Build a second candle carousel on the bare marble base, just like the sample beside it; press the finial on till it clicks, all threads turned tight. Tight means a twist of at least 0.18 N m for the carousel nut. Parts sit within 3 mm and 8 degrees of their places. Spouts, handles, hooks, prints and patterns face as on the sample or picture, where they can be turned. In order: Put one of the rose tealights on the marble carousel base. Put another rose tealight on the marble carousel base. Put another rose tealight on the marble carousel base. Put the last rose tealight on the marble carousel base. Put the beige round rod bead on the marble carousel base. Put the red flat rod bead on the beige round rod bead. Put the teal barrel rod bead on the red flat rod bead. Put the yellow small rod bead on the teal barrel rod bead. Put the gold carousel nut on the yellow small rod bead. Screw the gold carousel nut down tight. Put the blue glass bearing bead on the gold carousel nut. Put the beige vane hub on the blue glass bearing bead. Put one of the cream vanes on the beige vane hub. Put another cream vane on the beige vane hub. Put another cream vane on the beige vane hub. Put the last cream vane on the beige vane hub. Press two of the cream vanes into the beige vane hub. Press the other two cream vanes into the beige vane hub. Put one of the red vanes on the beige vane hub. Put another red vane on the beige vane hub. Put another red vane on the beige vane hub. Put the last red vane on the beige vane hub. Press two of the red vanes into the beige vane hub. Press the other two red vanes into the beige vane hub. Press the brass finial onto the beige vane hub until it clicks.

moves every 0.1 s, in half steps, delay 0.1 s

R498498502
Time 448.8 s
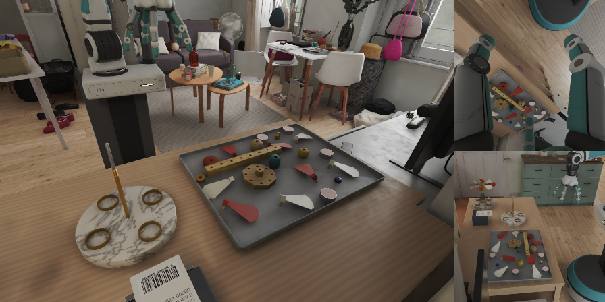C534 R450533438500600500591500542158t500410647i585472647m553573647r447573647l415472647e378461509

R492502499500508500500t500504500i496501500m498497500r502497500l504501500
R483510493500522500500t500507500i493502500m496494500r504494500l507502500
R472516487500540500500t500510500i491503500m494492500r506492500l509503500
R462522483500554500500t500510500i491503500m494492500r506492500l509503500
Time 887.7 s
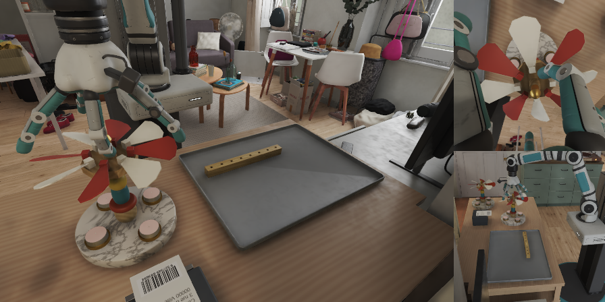C534 R453549336500600500401500511158t500386631i533489647m568594630r431594630l390464630e435470435

R496438511496500499500
R494442525494500499500
R488442549494500499500
R479444574494500499500
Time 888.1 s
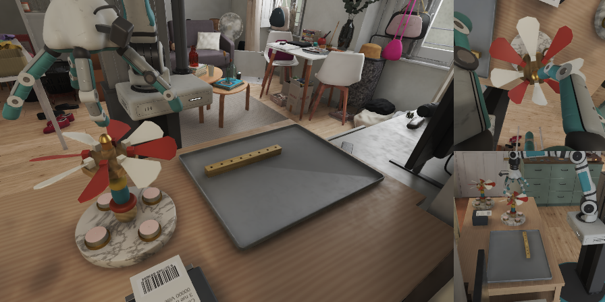C534 R451536342501600496401501511158t500386631i533489647m568594630r431594630l390464630e433466444

R474452591
R473464599498500500500
R471480601
R471490603
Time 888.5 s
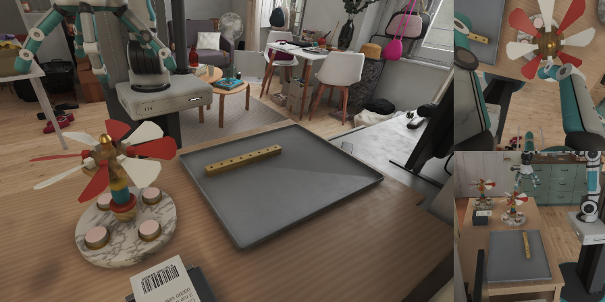C534 R447528360501600493401502511158t500386631i533489647m568594630r431594630l390464630e430462461

R471506599504500501500
R473520587506500501500
R480532559
R488536533504500501500
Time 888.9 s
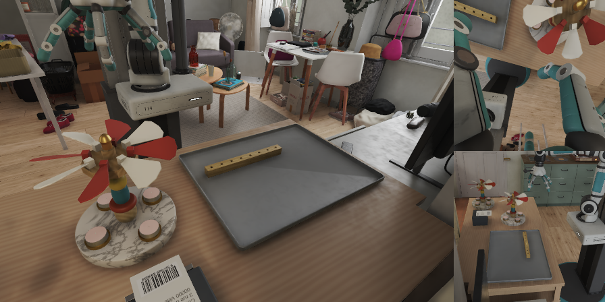C534 R441531380501600495401501511158t500386631i533489647m568595630r431594630l390464630e427461482

R496524513
hold
hold
hold
hold
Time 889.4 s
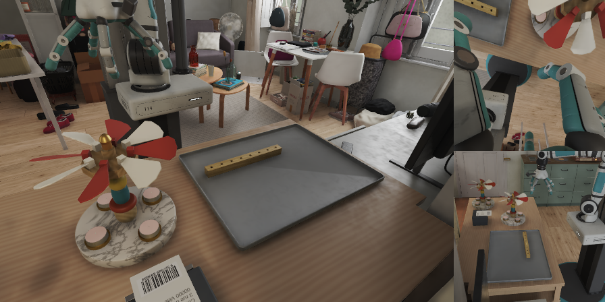C534 R440535383501600497401501511158t500386631i533489647m568595630r431594630l390464630e427462485

R498500500
R496500497
hold
hold
hold
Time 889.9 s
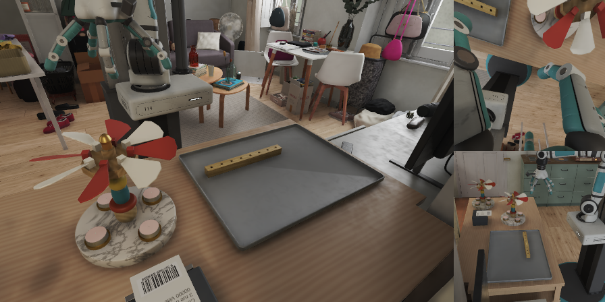C534 R440535383501600497401501511158t500386631i533489647m568595630r431594630l390464630e427462485

hold
hold
hold
hold
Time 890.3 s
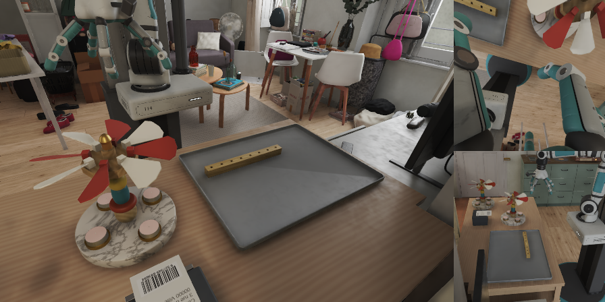C534 R440535383501600497401501511158t500386631i533489647m568595630r431594630l390464630e427462485

hold
hold
hold
hold
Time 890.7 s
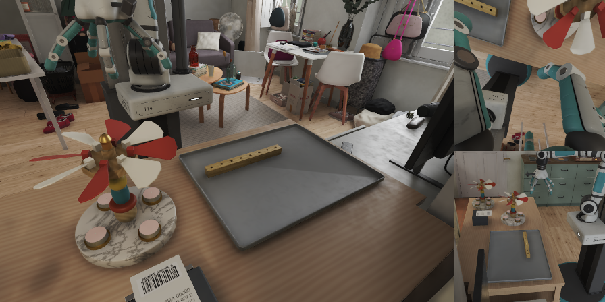C534 R440535383501600497401501511158t500386631i533489647m568595630r431594630l390464630e427462485

done
